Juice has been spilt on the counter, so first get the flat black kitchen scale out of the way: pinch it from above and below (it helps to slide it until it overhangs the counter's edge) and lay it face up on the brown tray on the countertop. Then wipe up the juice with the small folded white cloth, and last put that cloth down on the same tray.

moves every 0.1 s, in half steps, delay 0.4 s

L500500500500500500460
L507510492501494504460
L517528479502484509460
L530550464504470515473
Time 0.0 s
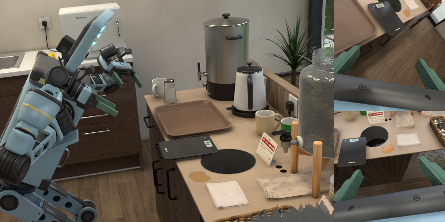C521 R444633609581559504516484403110e366653563 L449652739546556432435469430110e411673832

L543570452506458521500
L549580439504452522500
L547582433499448521500
L541576428487448515500
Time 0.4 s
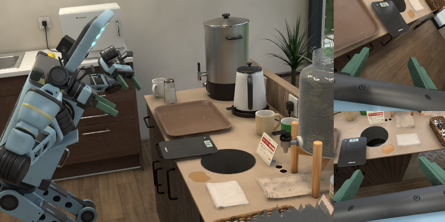C521 R444633609581559504516484403110e366653563 L452658735550561439446466423064e417674828

L534570423474450505500
L528562421463454498500e508582416
L520554421457458493500e491590419
L513546425455462487500
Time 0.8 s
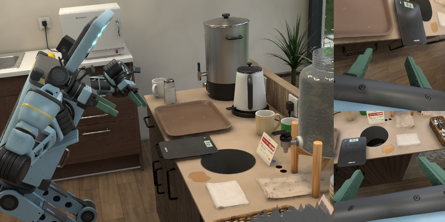C521 R444633609581559504516484403110e366653563 L461673722558569456479461410064e428676815

L511538429453464481500
L507532434451466479500
L504530436451468479500
L503528438450468478500
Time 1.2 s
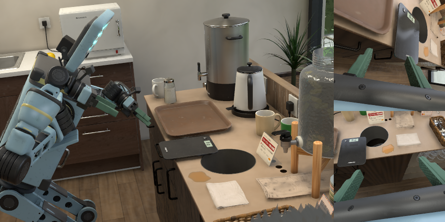C521 R444633609581559504516484403110e366653563 L467687703575553461508433426064e429696792

L504528439452468477500
L503528442455468477500e450546422
L500526444455470477500e456534420
L499522453460474480500e462522428
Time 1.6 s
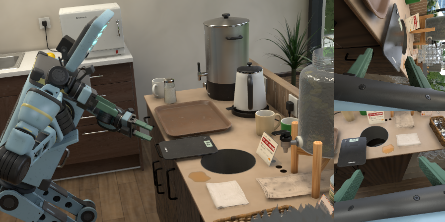C521 R444633609581559504516484403110e366653563 L469693691589530466512412454064e422709781

L499518466472482486500
L500508480483490491500
L500504493492496496500
hold
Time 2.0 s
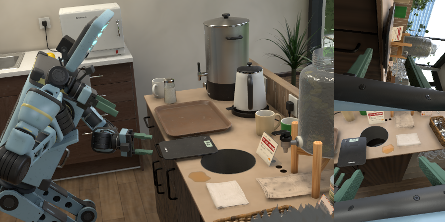C521 R444633609581559504516484403110e366653563 L469700677599503484502400492064e409721760

hold
L506500501501500502485
L524500499
L544502499
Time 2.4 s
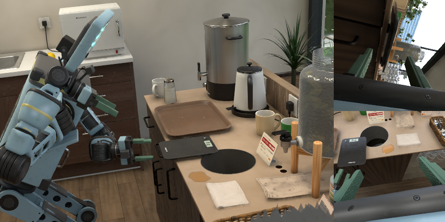C521 R444633609581559504516484403110e366653563 L469701674599498489498400501064e407722756

L556502497
L559502495
L554502494
L545502496
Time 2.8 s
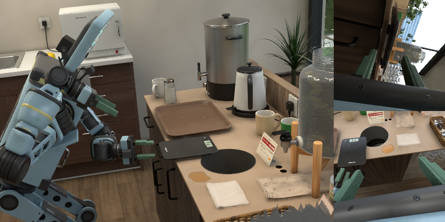C521 R444633609581559504516484403110e366653563 L472701674599499489499400500049e407721755

L526498498
hold
hold
L498502501500500500460
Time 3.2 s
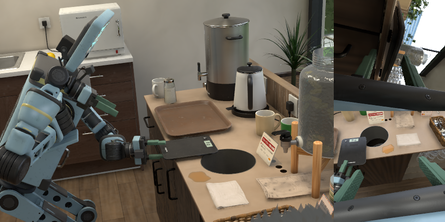C521 R444633609581559504516484403110e366653563 L485701673599499489499400500049e412717753

L500502500500500500460
L500500500500500500460
L500500500500500500469
hold
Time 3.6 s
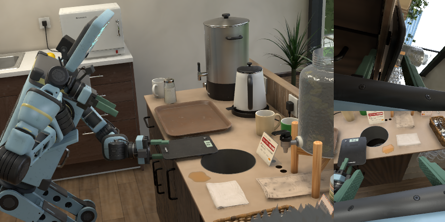C521 R444633609581559504516484403110e366653563 L486701673599499489499400500045e413717753

hold
hold
hold
L500474500e513490500
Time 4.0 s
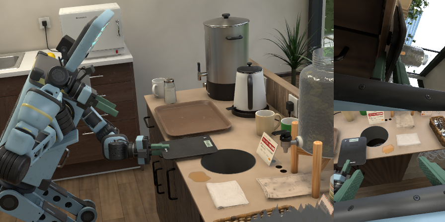C521 R444633609581559504516484403110e366653563 L486701673599499488499400500014e413717753

L500448500
L500418500
L501408504
L503408518500500497500
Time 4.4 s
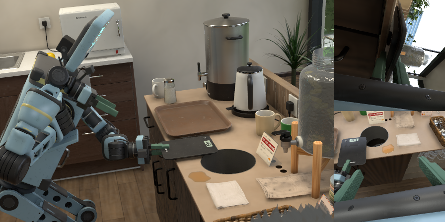C521 R444633609581559504516484403110e366653563 L486700673599500489500400500014e414716753

L508418540499498498500e527480515
L513446566498498501500e521490544
L517472588498498504500e512502564
L517488598498498504500e502508574
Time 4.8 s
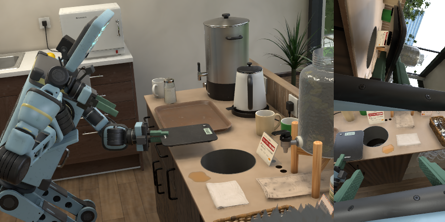C521 R444633609581559504516484403110e366653563 L487682675599501488501400499013e418712751

L518492599498498504500e498508577
L517494598498498507500e496504576
L515496599498498507500
L514496600499498506500
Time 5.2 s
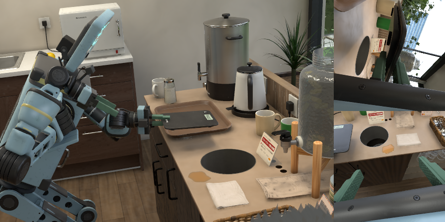C521 R444633609581559504516484403110e366653563 L490675692599507489507400501013e421712763

L511498600499498506500
L511496600498498507500
L508496600498496507500
L505498599498496507500
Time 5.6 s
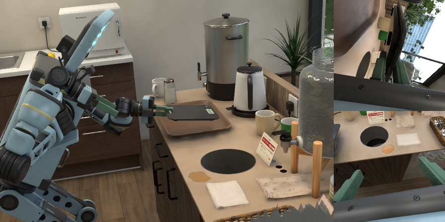C521 R444633609581559504516484403110e366653563 L494675714598514489515401502013e419712780

L504500600499498508500
L502498602499498508500
L500498601498496507500
L498500600498496507500
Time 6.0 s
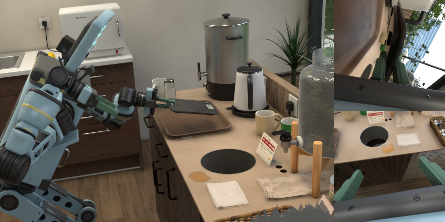C521 R444633609581559504516484403110e366653563 L495675733597521490521402503013e417711792

L499500597498496507500
L498498582499496506500
L499500564500498503500
L498498534
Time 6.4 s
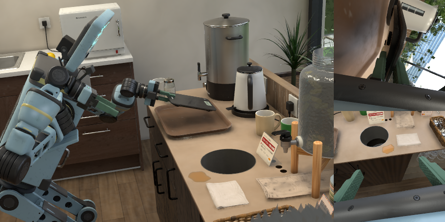C521 R444633609581559504516484403110e366653563 L496675758595531491531405505013e408706813

L499498511
hold
hold
hold
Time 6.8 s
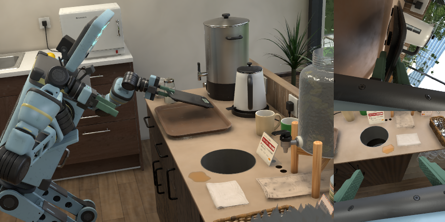C521 R444633609581559504516484403110e366653563 L496676772593535491535407506013e402702822

hold
L502496499
hold
L500496500
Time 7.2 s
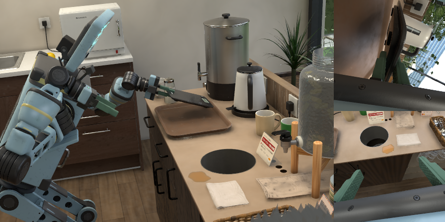C521 R444633609581559504516484403110e366653563 L496676772593535492535407506013e401702822

hold
hold
L499514498
L498532497
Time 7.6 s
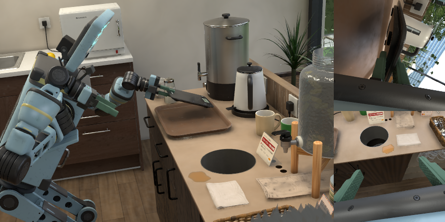C521 R444633609581559504516484403110e366653563 L496676772593535492535407506013e401702822

L496540498
L499536498501500502518
L499522498
L499510498500500500529
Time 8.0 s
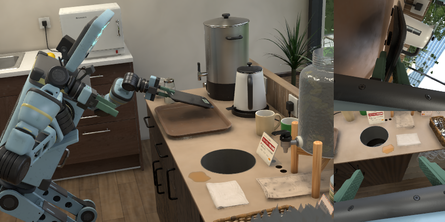C521 R444633609581559504516484403110e366653563 L496679771594534492535407506013e399704822

L502508499502502506500
L502512499505502514525
L502514499509502518500
L500518497510502523523
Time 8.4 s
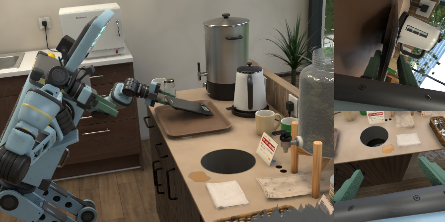C521 R444633609581559504516484403110e366653563 L496685771593535492536407506046e397706822

L499518496509502525500
L495516496510502523504
L484508499505502514500
L476500501502502506500
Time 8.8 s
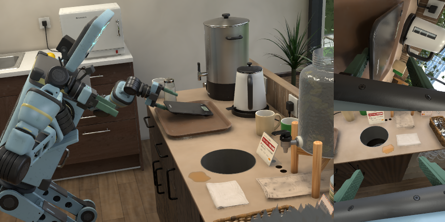C521 R444633609581559504516484403110e366653563 L496688771588548493548412500085e401702822

L472496504
L474494502
L474486502
L476476501
